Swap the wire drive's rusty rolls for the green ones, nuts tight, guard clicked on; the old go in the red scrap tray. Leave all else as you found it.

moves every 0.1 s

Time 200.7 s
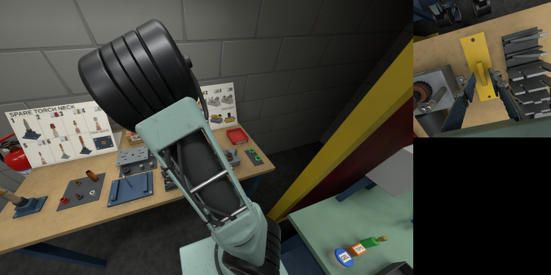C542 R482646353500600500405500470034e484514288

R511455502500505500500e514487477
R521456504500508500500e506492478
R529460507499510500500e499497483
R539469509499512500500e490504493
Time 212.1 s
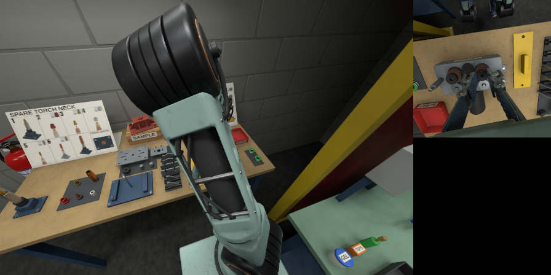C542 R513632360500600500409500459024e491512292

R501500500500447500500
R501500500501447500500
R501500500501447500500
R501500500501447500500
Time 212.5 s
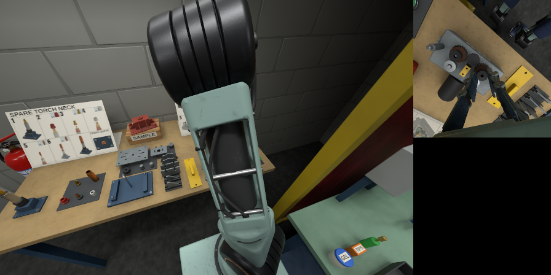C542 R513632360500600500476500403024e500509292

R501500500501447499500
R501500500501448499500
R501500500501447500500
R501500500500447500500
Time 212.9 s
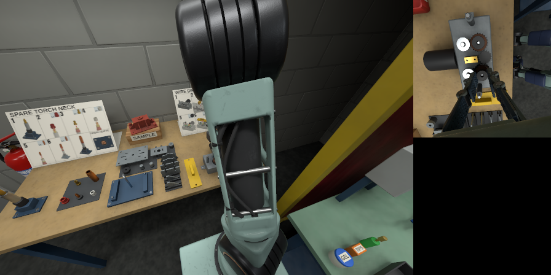C542 R513632360500600500544500410024e506507292

R501500500500447500500
R501500500500447500500
R501500500501446500500
R501500500501447500500
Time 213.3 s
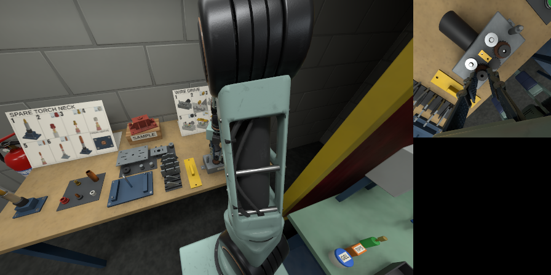C542 R513632360500600500595500470024e510507292

R501500500500448500500e504500500
R501500500500447500500
R501500500500446500500
R501500500500447500500
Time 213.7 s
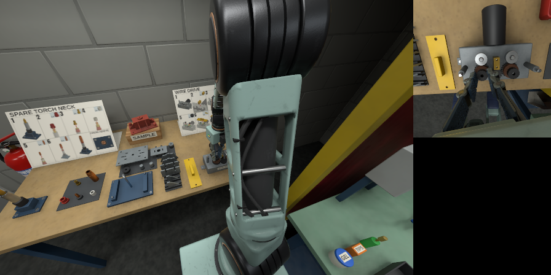C542 R513632360500600500582500557024e512506292

R501500500500447499500
R501500500500447499500
R501500500501448500500
R501500500501447500500
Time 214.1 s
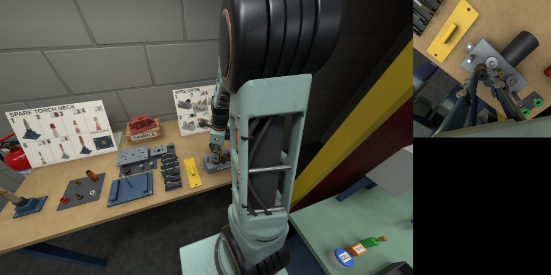C542 R513632360499600500516500599024e515506292

R501500500501447499500
R501501500501447499500
R501501500501447500500
R501501500501447500500
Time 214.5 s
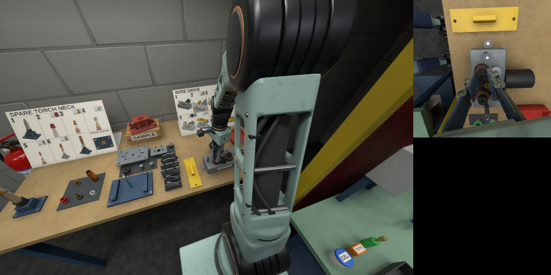C542 R513632360500600500449500586024e518506293

R501501500501447500500
R501501500501447500500
R501501500500450500500
R501501500500469500500
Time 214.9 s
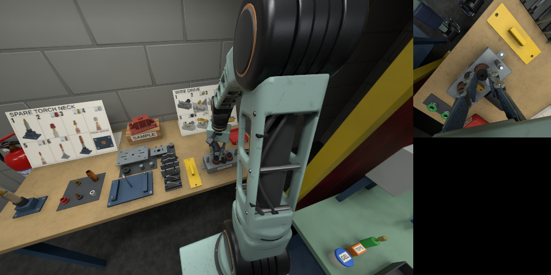C542 R513632360500600500401500515024e520506293

hold
hold
hold
R501501500500500500510
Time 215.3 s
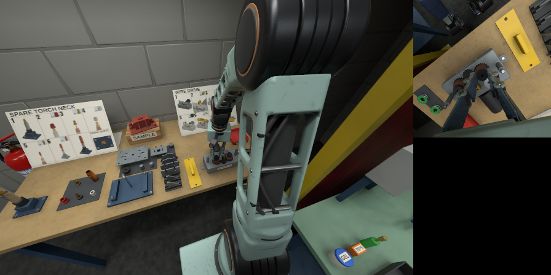C542 R513632360500600500400500505024e520506293

R501501500500500500508
hold
hold
R500500499500513500500
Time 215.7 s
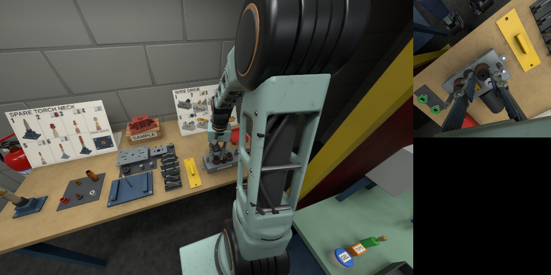C542 R513632360500600500400500507033e520506293

R500500500500534500500
R499500500500548500500e492499499
R499500500500553500500
R499500500500553500500
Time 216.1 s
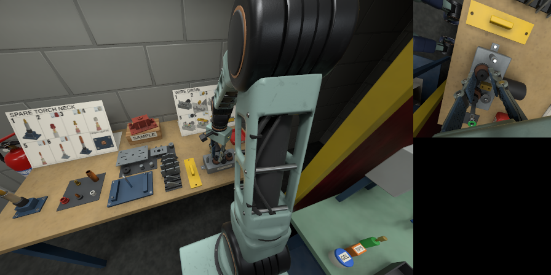C542 R513632360500600500429500571033e518506293

R501500500500553500500
R500500500500553500500
R500500500500553500500
R500500500500553500500
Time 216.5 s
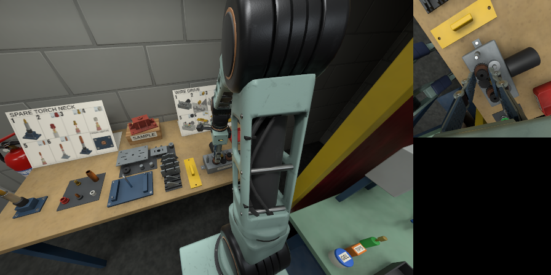C542 R513632360500600500502500600033e516506292

R500500500500553501500
R500500500499553501500
R500500500499553500500
R499500500500553500500
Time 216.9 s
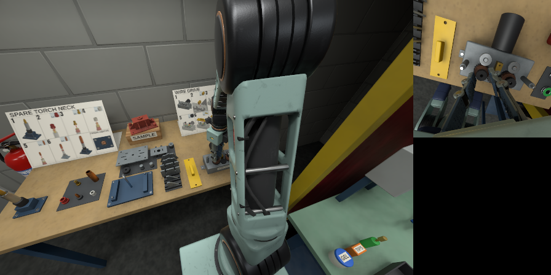C542 R513632360500600500573500568033e513506292

R500500500500553500500e491501498
R500500500500553500500
R499500500500554500500
R500500500500553501500
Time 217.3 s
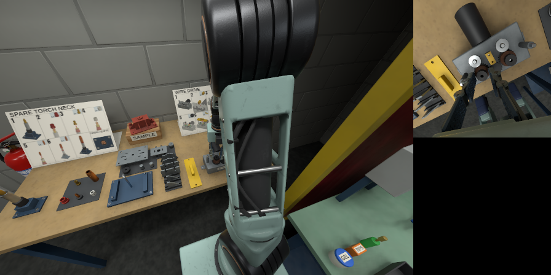C542 R513632360500600500600500494033e510506292

R501500500500552501500
R501500500500552500500
R499500500500553500500
R499501500500554500500e487502500
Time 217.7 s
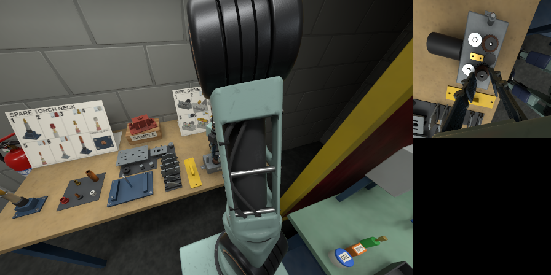C542 R513632360500600500573500432033e507507292

R500500500500554500500
R500500500500553501500
R500500500500553501500
R500500500499553500500
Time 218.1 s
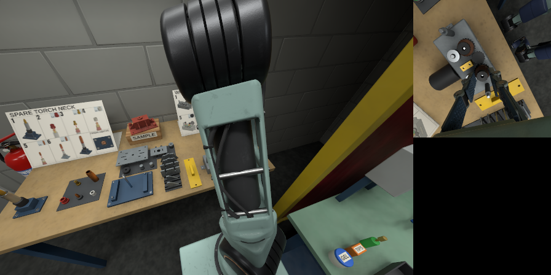C542 R513632360500600500491500400033e502508291

R500500500499553500500
R500501500500553500500e481506499
R500500500500552500500
R499500500500552500500
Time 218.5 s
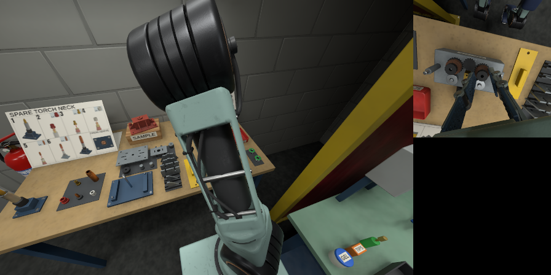C542 R513632360500600500422500438033e494510292

R500500500500553500500
R500500500500553500500
R500500500500552500500
R500501500500541500500
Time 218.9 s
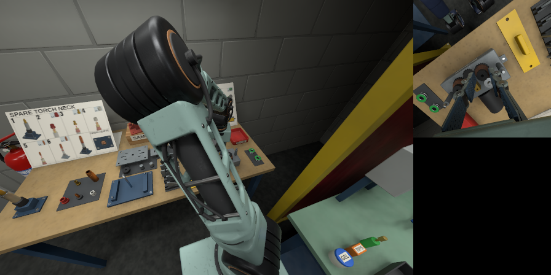C542 R513632360500600500401500511033e484515291

R500501500500519500500
R500500500500505500500
hold
hold
R500500500500499500467
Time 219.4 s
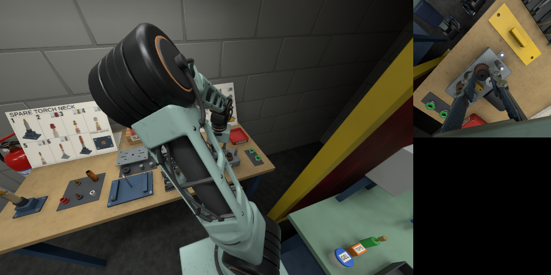C542 R513632360500600500402500520033e482516292

hold
hold
hold
hold
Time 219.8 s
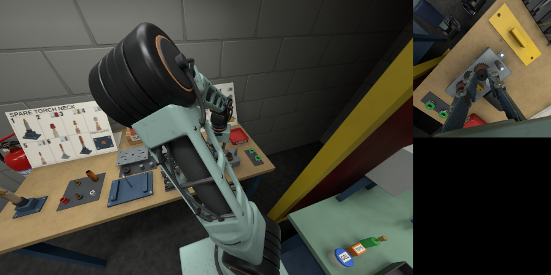C542 R513632360500600500402500520025e482516292

hold
R500500500500488500500
R500500500500467500500
R500500500500452500500
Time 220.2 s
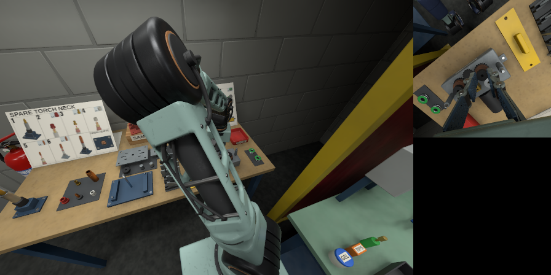C542 R513632360500600500400500497024e485514292

R501500500500448500500
R501500500500447500500
R501500500500448500500
R501500500500448499500
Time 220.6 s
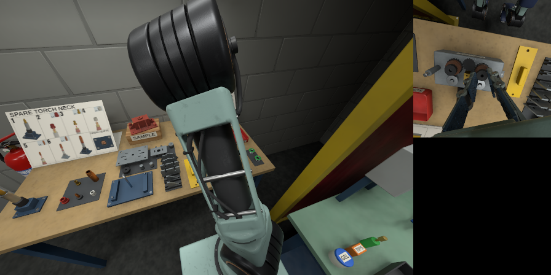C542 R513632360500600500433500426024e495510292

R501500500501447499500
R501500500501448500500
R501500500501447500500
R501500500500447500500
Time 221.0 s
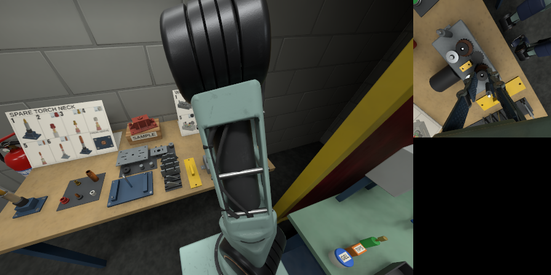C542 R513632360500600500506500400024e503508292

R501500500500447500500
R501500500501447500500
R501500500501447500500
R501500500501447500500
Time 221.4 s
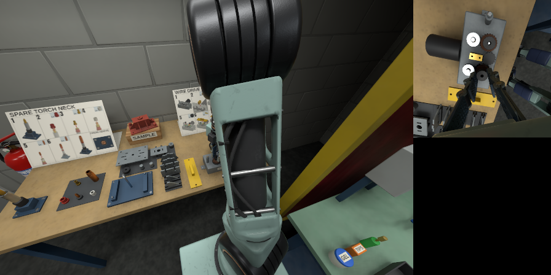C542 R513632360500600500576500435024e508507292

R501500500500447500500
R501500500500447500500
R501500500500448500500
R501500500500447500500e503499500
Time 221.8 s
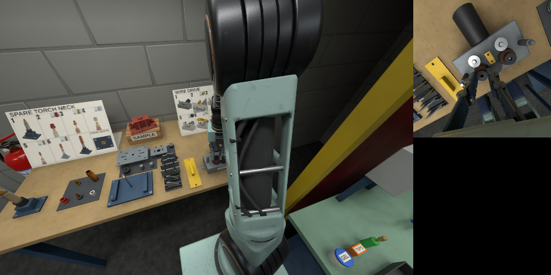C542 R513632360500600500600500510024e511506292

R501499500501447500500
R501499500501448500500
R501499500500448500500
R501499500500447499500
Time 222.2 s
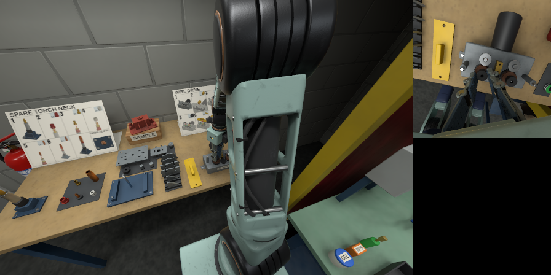C542 R513632360499600500563501578024e513506292

R501499500501446499500
R501499500501447499500
R500499500501447499500
R501499500501448500500
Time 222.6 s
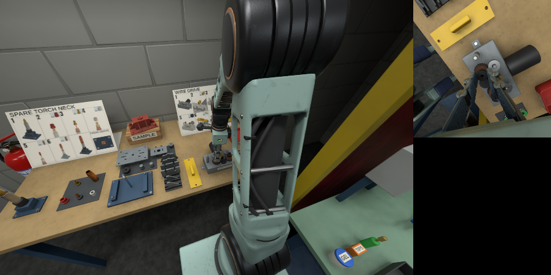C542 R513632360500600500487500599024e516506292

R501499500500447500500
R501498500501447500500
R501498500501447500500
R501497500501447500500
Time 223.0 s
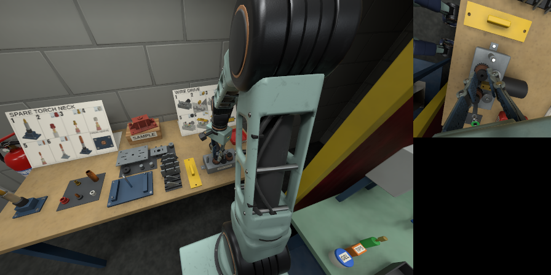C542 R513632360500600500426500567024e518506293

R501497500501446500500
R501496499501459500500
R501496499500480500500
hold
